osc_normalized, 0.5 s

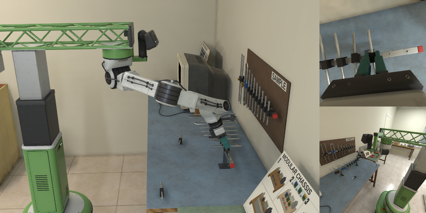R 865 -69 139, 44 1 -90, 3 -100 0, 17. Base. Camera 540 -1680 978, -1 93 -36, 100 0 -2

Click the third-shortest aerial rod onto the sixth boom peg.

[0.015, 0.001, -0.112, 0.000, 0.000, 0.000, 0.82, 0.000, 0.000, 0.000]
